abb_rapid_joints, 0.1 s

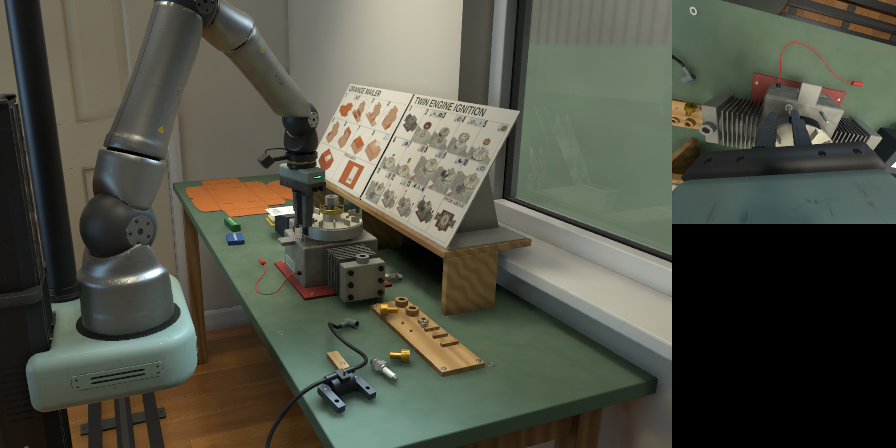R joints -33 21 0 113 0 46 16, 423 252 157, 1 0 -100, -31 95 0, 20. Torso joints 488. Base. Camera 42 -991 539, 33 90 -29, 94 -35 0
MoveAbsJ [-33.4,20.6,0.0,112.8,-0.3,45.9,15.7], vmax, fine, tool0;
g_MoveTo 19.7;
Set_torso [487.7];
Set_base [0.0,0.0,0.0];

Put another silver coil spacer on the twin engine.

MoveAbsJ [-27.6,17.5,0.7,116.3,-0.2,42.0,3.7], vmax, fine, tool0;
Set_base [0.0,0.2,0.0];
